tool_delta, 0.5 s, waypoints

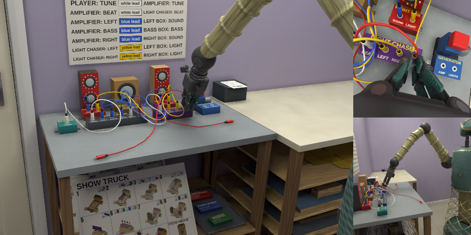R 57 449 1391, -19 88 43, 91 0 42, 11. Base. Camera 503, 1 34 94, 100 -3 0

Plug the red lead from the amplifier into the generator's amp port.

R501501498500501500513 B500500500
